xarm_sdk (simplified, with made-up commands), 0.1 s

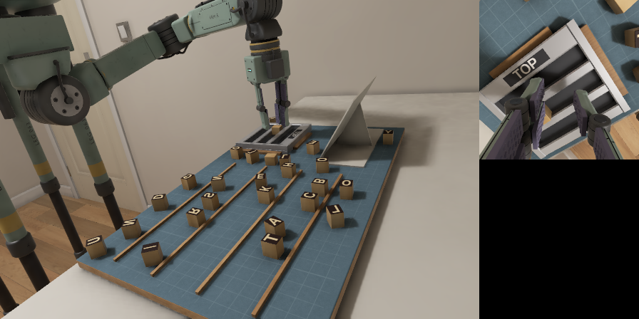R 671 178 78, -1 0 -100, -72 -69 0, 30. Base. Camera 893 -506 295, -40 83 -39, 92 36 -16
arm.set_servo_cartesian([671.0, 177.9, 77.7, 179.9, 0.4, -46.4])
arm.set_gripper_position(214)
base.move(0.0, 0.0, 0.0)

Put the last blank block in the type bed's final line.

arm.set_servo_cartesian([675.3, 156.9, 77.6, 179.9, 0.3, -19.9])
